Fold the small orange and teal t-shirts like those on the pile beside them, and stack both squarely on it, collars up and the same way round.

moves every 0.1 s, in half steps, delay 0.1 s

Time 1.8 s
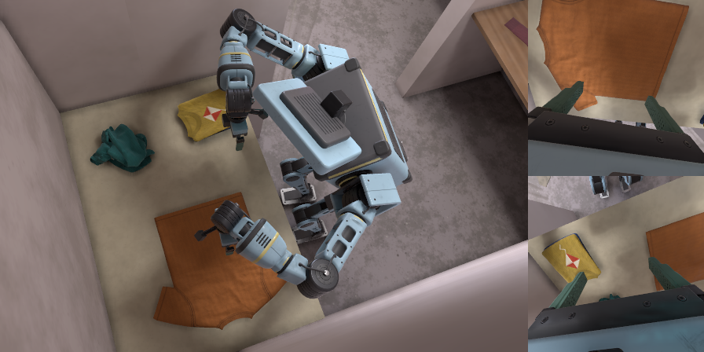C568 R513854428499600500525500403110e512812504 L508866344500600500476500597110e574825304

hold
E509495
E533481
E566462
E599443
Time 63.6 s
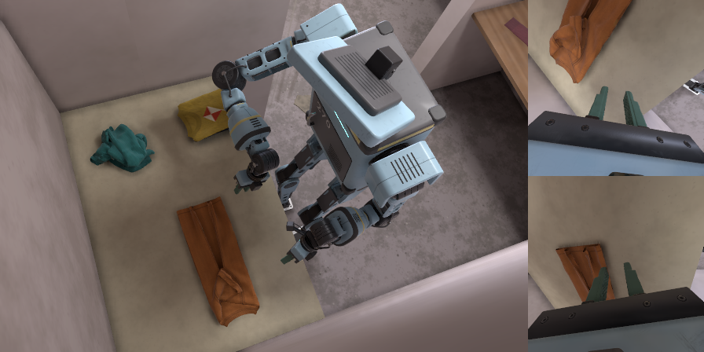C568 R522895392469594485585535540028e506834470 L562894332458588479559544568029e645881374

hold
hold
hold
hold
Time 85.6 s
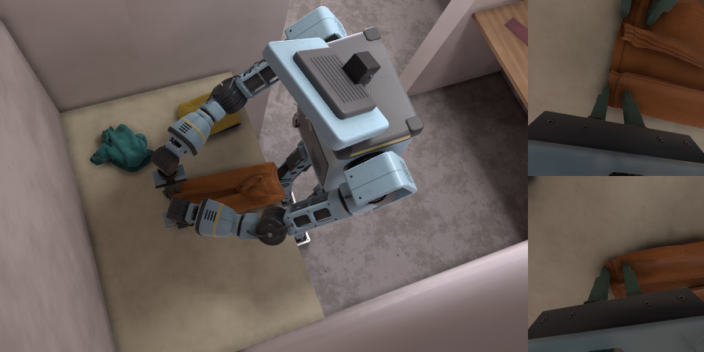C568 R460915397505599487595500533020e508847461 L468915369495599513595500532017e545845347

R505506503500500500490 L509506501501500498494
R507506504500500500490 L509508501
R507506504500500500497 L509508501500500500495
R507506504 L509506501
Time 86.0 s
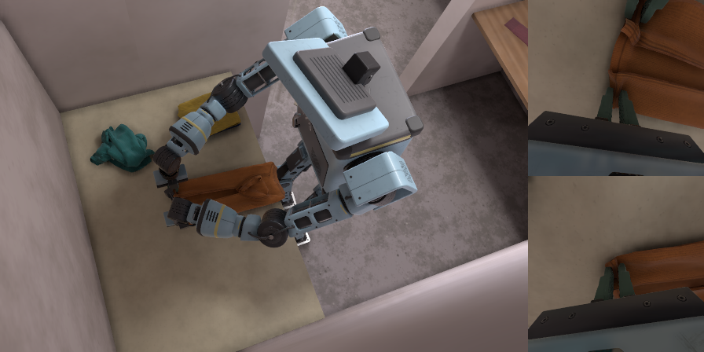C568 R461915397504599486595501533008e508848463 L470915370495599513595501532007e547847345

R507508504 L509506501
R507508504 L509508501
R509506504 L509506501
hold
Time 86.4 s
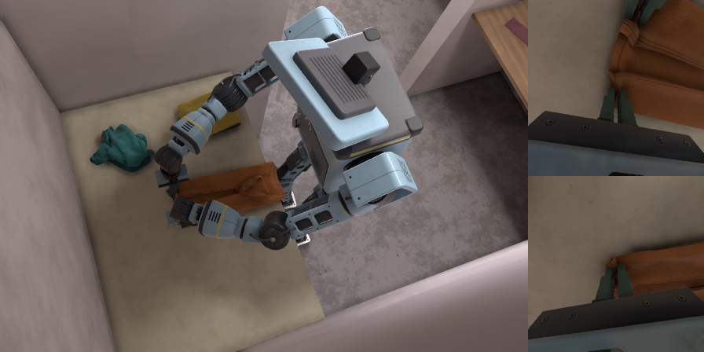C568 R462915397504599486595501533008e508849464 L471915370495599513595501532007e548848344

L504508501
hold
R502508504
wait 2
R505498503501502503500 L506498502499500502500
R511486505499502509500 L512488503497500508500
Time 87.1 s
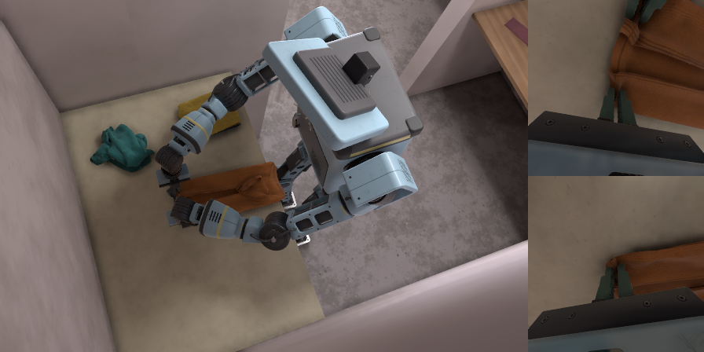C568 R463915398503599486595502532008e508850465 L472914370494599513595502532007e549849343

R516478506497502512500 L517480504495500511500
R517472507496500514500 L517474504494500513500
R517474507496500517500 L517474507494500516500
R519474508494500520500 L519474508494500520500
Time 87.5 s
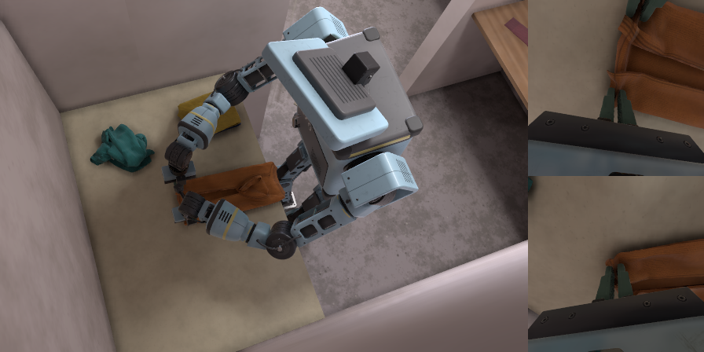C568 R466910399493598484594512532008e509853472 L475910371485599509594511532007e554852338

R525474509493500522500 L525474509493500522500
R529472510493500522500 L529472510493500522500
R534470511493500522500 L534472511493500522500
R537470513493500522500 L535470512492500523500
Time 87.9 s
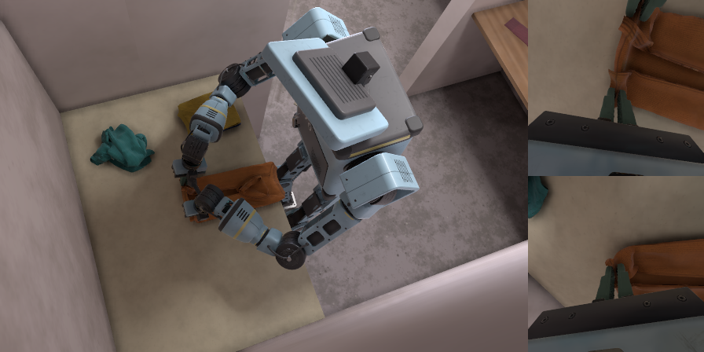C568 R472903401475594477590531530008e513858485 L481902373467594503590530531007e564857329

R542470513493500522500 L539468514492500523500
R543468514493500522500 L544466517493502522500
R548466515492500523500 L548466518493502522500
R554466517492500523500 L551466517492500523500
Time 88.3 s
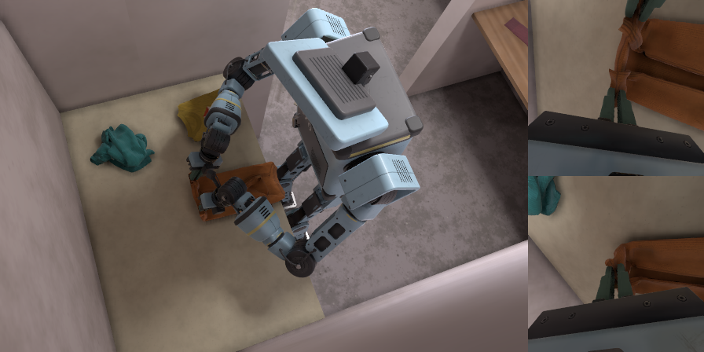C568 R482895404459587472583548527007e518861494 L491895376451587498583547528007e573860324

R557466519494500523500 L557464519492500523500
R554466519496500521500 L555464518493500522500
R533478512496500514500 L534478511497500512500
L511494505
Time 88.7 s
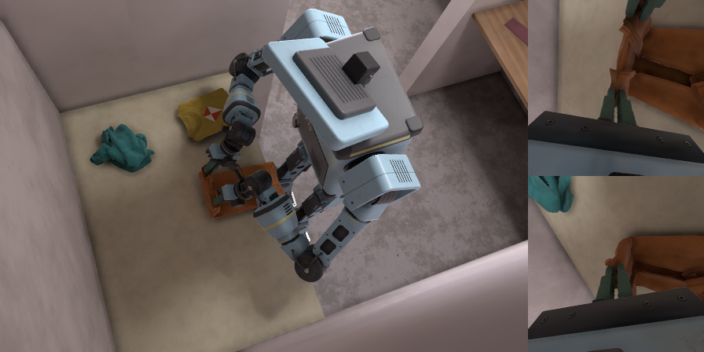C568 R493888408447578468575561525007e522864500 L501888380439579494575561526007e580862322

R498502499 L499502502500500500500
hold
hold
hold
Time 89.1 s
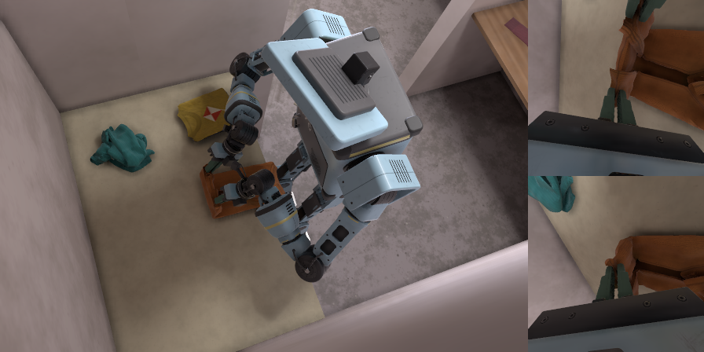C568 R492888408447578468575561525007e522864500 L501888380439579494575561526007e580863322

hold
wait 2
R498502499 L498500499 B499500500
R497502498 L496500499 B498500500
R494500498 L494500498 B497500500
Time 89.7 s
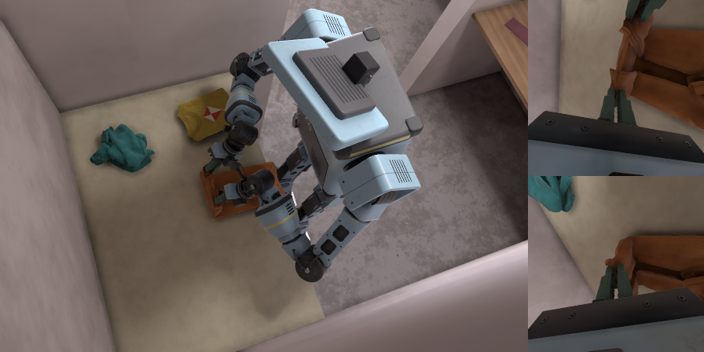C568 R492888408447578468575561525007e522864500 L501888380439579494575561526007e580862322

R494500498 L492500497 B496500500
R491500499 L491502496 B495500500
R489500498 L491502496 B494500500
R486500496 L491500496 B494500500
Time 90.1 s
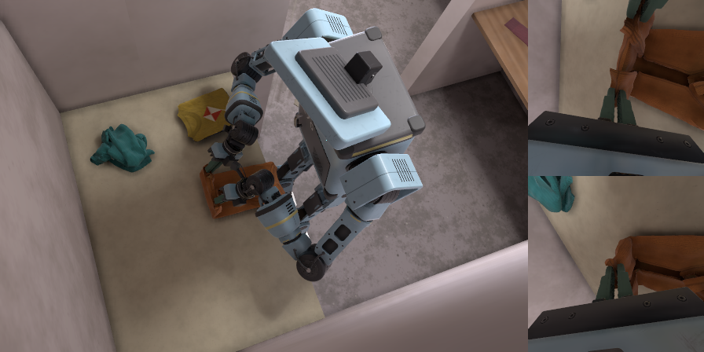C568 R492888408447578468575561525007e523863500 L501888380439579494575561526007e581862323

R487500494 L488500497 B493500500
R484500494 L484500494 B492500500
R484500494 L483500493 B491500500
R483498493 L480498494 B490500500
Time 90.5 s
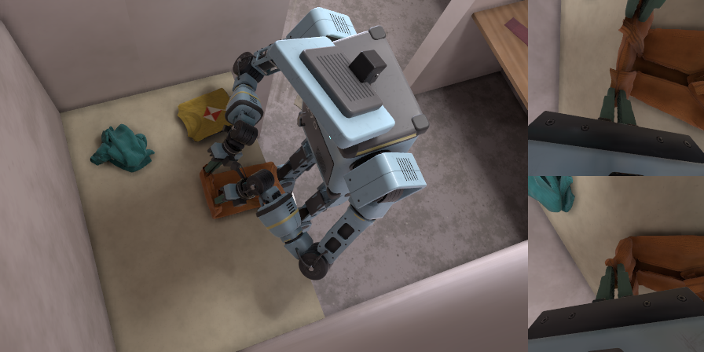C568 R492888408447578468575561525007e526863500 L501888380439579494575561526007e583861324

R480500494 L480500494 B489500500
R478500493 L479500491 B488500500
R479500491 L479500491 B488500500
R477500492 L477500492 B487500500
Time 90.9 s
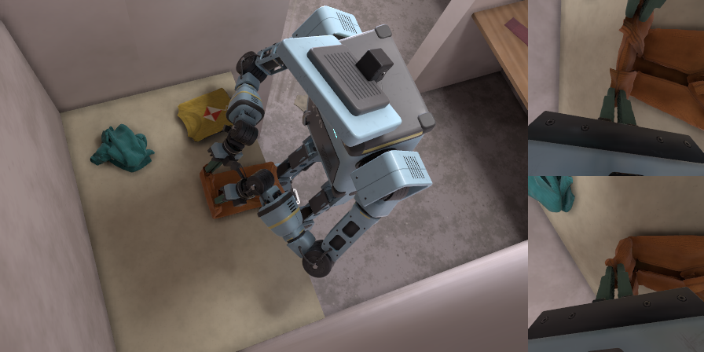C568 R492888408447578468575561525007e528862500 L501888380439579494575560526007e585861326

R474500492 L474500492 B487500500
R474498492 L474500492 B486500500
R472500491 L472500491 B486500500
R473500489 L473500489 B485500500
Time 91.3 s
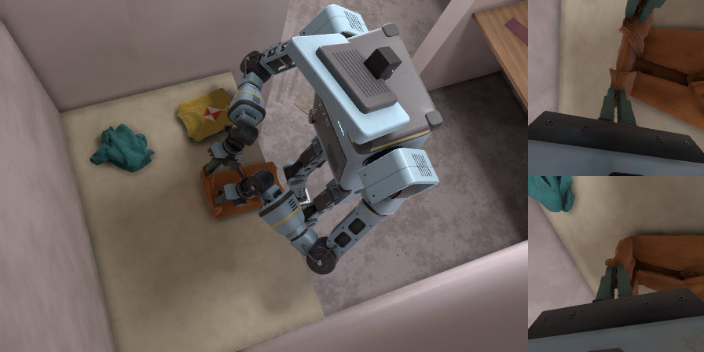C568 R492888408447579468575561525007e533860500 L501888380439579494575560526007e588859329

R471498490 L472498488 B485500500
R471498490 L471500490 B484500500
R471500490 L471500490 B484500500
R471500490 L471500490 B484500500
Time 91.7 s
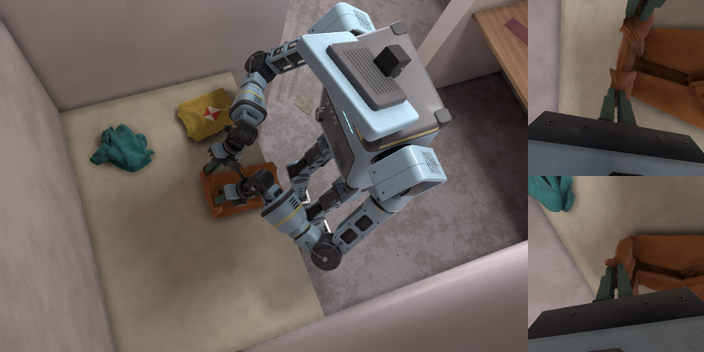C568 R492888408447579468575561525007e537859500 L501888380439579494575560525007e592857332

R469500489 L469498489 B483500499
R469500489 L469500489 B483500499
R469498489 L469500489 B483500500
R468500491 L467500488 B483500500
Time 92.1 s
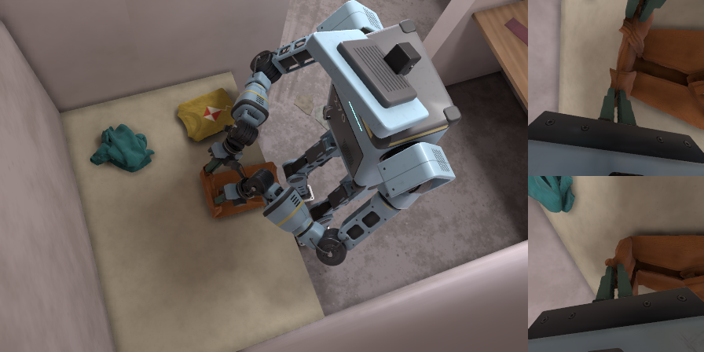C568 R493888408447578468575561525007e541857499 L501888380439579494575561525007e594856335

R468500491 L467500488 B483500500
R467498488 L469498489 B483500500
R469500489 L469500489 B483500500
R469500489 L469500489 B483500500
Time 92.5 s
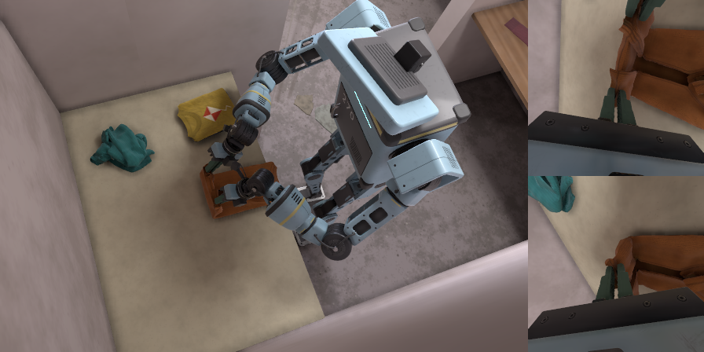C568 R493888408447579468575561525007e547855497 L501888380439579494575560525007e599853339

R469498489 L469500489 B483500500
R469498489 L469500489 B483500500
R471500490 L472500488 B484500500
R471500490 L471498490 B484500500
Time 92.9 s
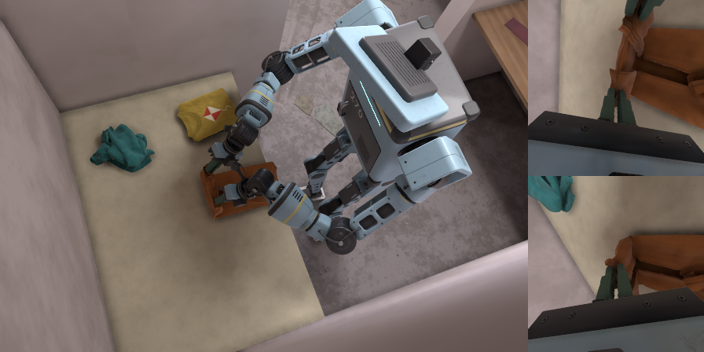C568 R493888408447579468575561525007e552852496 L501888380439579494575561525007e602851344

R471500490 L471500490 B484500500
R471500490 L471500490 B485500500
R472500491 L473500489 B486500500
R474500492 L475500491 B486500500
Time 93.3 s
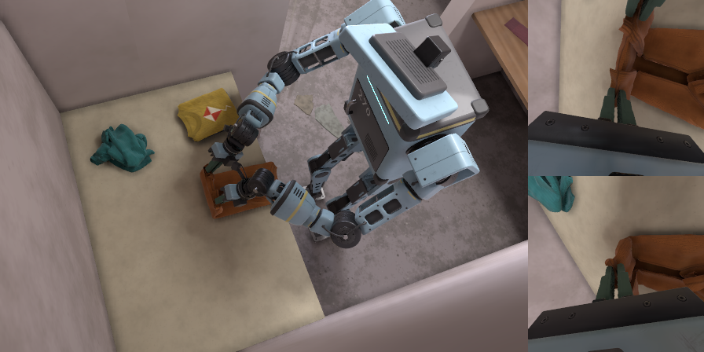C568 R493888408447579468575561525007e555851494 L502888380439579494575561525007e604849347

R474500492 L475500491 B486500500
R477500492 L477498492 B487500500
R477498492 L477500492 B487500500
R478498493 L477500492 B488500500
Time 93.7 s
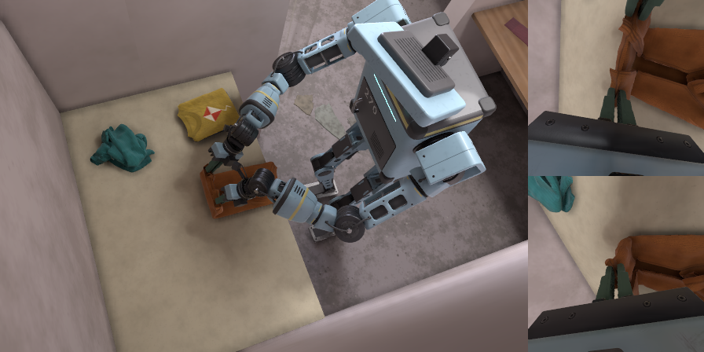C568 R493888408447579468575561525007e561847492 L502888380439579494575561525007e607846353

R480500494 L480500494 B489500500
R481500492 L482500495 B490500500
R483500493 L483500493 B491500500
R484500494 L483498493 B491500500
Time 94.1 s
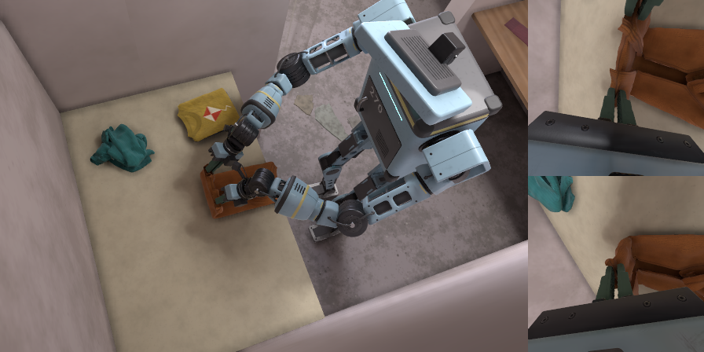C568 R493888408447579468575561525007e564845490 L502888380439579494576561525007e608844356

R484500494 L484500494 B492500500
R486500496 L489502495500498500500 B493500500
R488498497 L489500495 B494500500
R489500498 L489500498 B495500500
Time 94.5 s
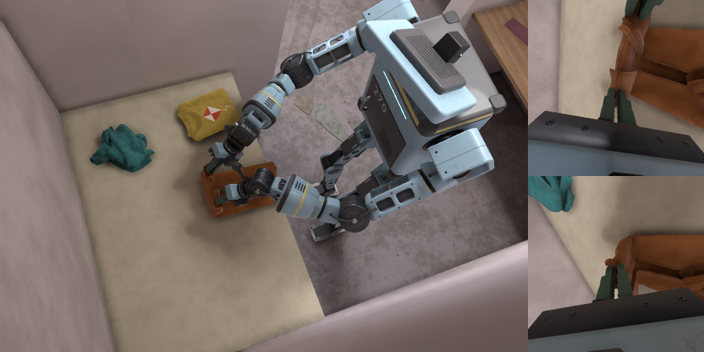C568 R493888408447579468575561525007e566843488 L502888380439579494575561526007e609842359

R492500497 L492500497 B496500499
R495500497 L494500498 B497500499
R496500499 L495500497 B497500500
L497500498
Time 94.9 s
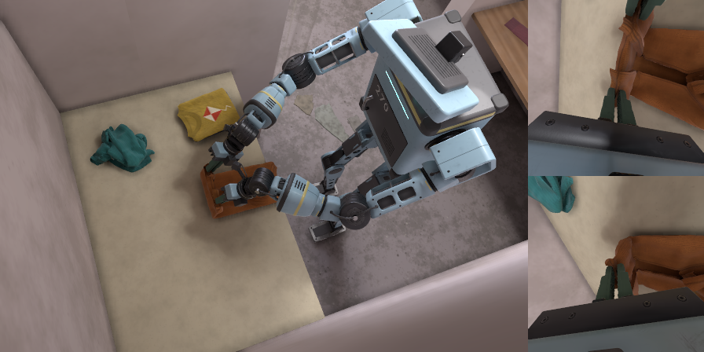C568 R493888408447579468575561525007e568843488 L502888380439579494575561526007e610841361

R498500499
hold
hold
hold
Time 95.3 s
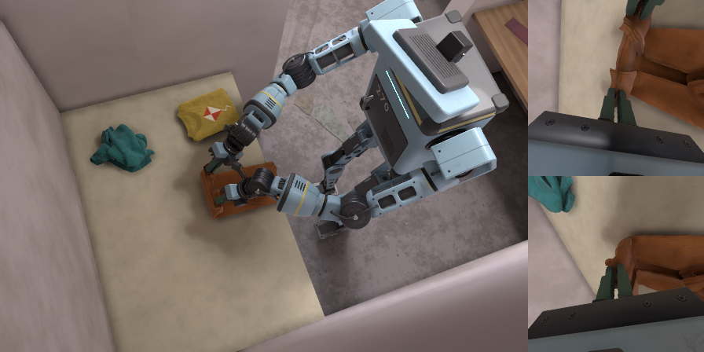C568 R493888408447579468575561525007e568842487 L502888380439579494575561526007e610841361

hold
R516478506499500504500 L516478506498500506500
R531458511496500509500 L531458511496500509500
R541458515495500511500 L539458514496500509500
R543468514496500509500 L539466517498500511500
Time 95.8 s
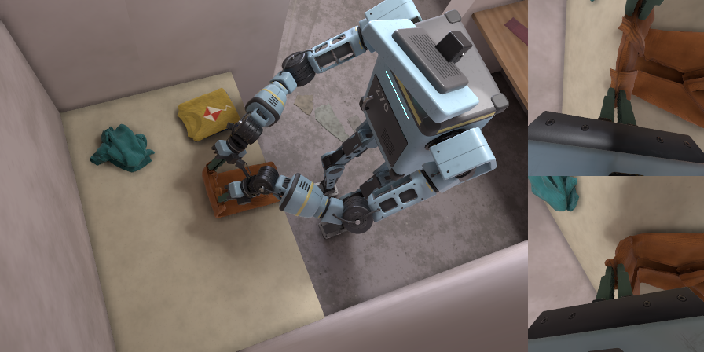C568 R497883409444576467572565524007e568846495 L506882381435576492572564525007e614844355

R542478513496498509500 L542478516497502512500
R543488514496498509500 L543488514495502511500
R549504516497500508495 L547502517497500508500
R551514517497500508500 L552514520498500506500
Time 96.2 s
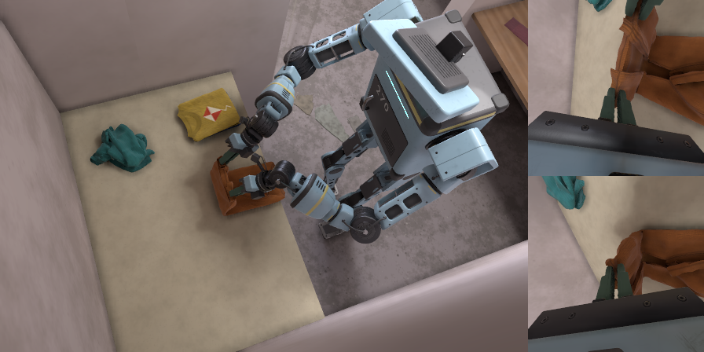C568 R507878413438570464567570523007e571851504 L516878385429570491567571522007e622850350

R555528518498500506500 L556528520497500505500
R559540520499500504500 L559538520497500505500
R559546520498500506500 L560546521498500506500
R559550520498500506500 L559550520498500506500
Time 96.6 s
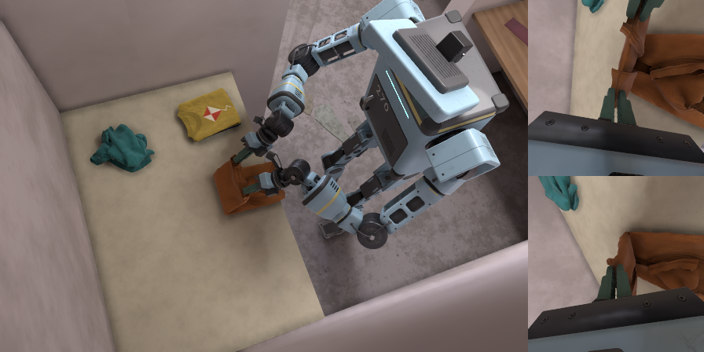C568 R520885417435567463564574521005e578858511 L528884389426567490564574521006e632857348

R557548519498500506500 L556548520498500506500
R553544518498500506500 L553544518
R548540515 L548538515498500503500
R543534514501500503500 L545534515
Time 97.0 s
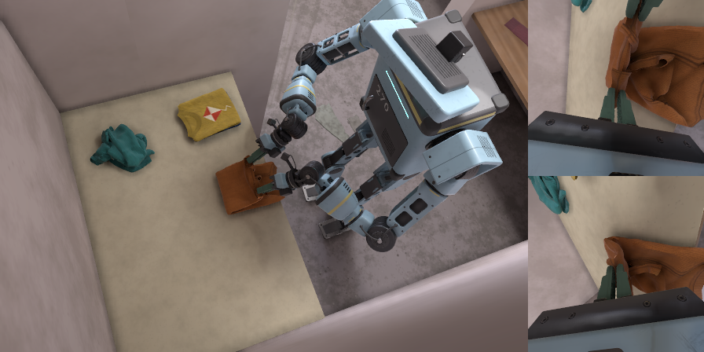C568 R532895421433564462561577520005e587865517 L540894393424564489561576521006e642864348

R543532514 L543532514499500502500
R543532514499500502500 L542530513501500503500
R539528514498500503500 L539528514501500503500
R537528513e522510517 L537528513499500502500
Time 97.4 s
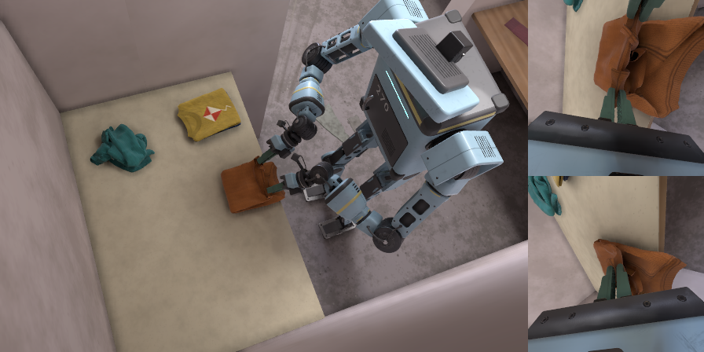C568 R540901424432563462560577520005e592868520 L549900396423562489560578520006e647867348

R534528510501500503500 L534526513499500502500
R529524510 L531524511499500502500e522506500
R520514506499500502500 L518516505
hold
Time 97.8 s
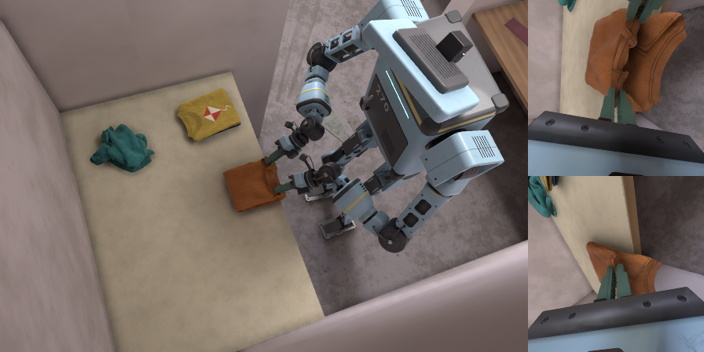C568 R548907426431561462558579520005e597870524 L557906399422561488558579520006e653869349

R500502500 L500502500
L500500500
hold
hold
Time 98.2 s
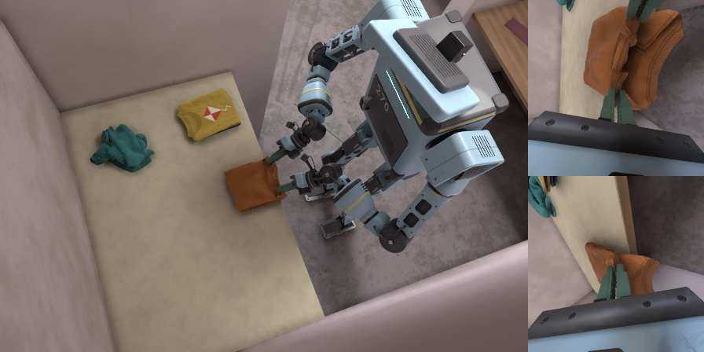C568 R549907426431561462558579520005e598870524 L557907399422561488558579520006e653869349

hold
L500500500
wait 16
R508506503501500503500 L508506503499500504500
R516510506498500506500 L516512506498500506500
R517510507497500508500 L518510505497500508500
R514506504498500506510 L514504504497500508503
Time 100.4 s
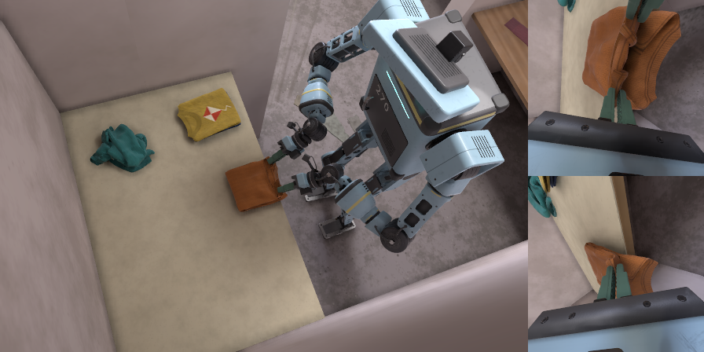C568 R550908427429559462557580519005e599871524 L559908399420559488557580519006e655870350

R509502504499500504505 L509502504
R506500502498500503500 L506500502499500502508
R504500501498500503508 L506500502499500504500
R503498502499500504516 L505498503499500504509
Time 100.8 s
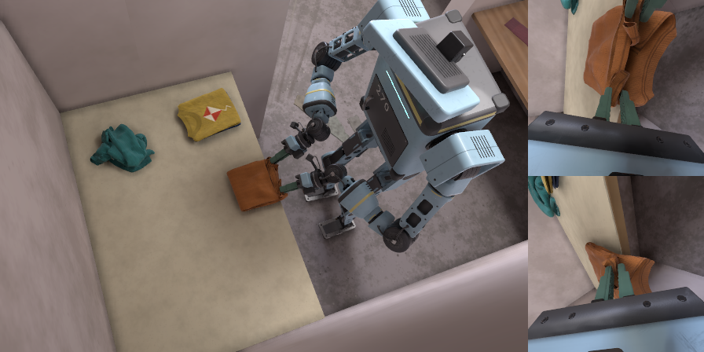C568 R553909428427556461554583518009e602872526 L561909400418556487553583518017e659871350

R505498503 L503498502
R506498502499500502505 L503496502498500503504
R511498502498500503500 L509496504
R516496506498500506505 L517496507499500504505
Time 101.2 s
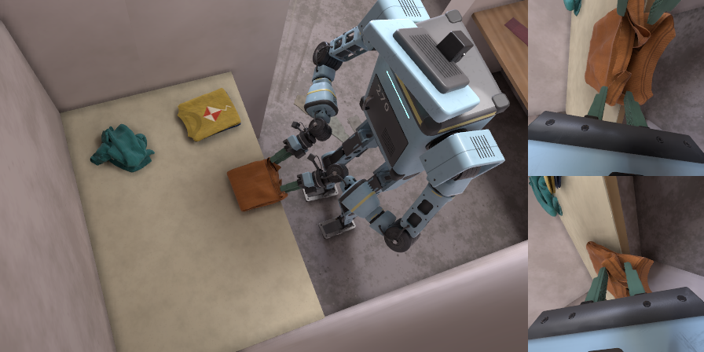C568 R554909428426554460552584517030e603872527 L562908401417553486551584517030e660871350

R523498508498500506500 L526498508498500506500
R529498510498500506505 L531498511498500506505
R537498513498500506500 L536496512498500506500
R541498515498502506504 L542498513498500506505
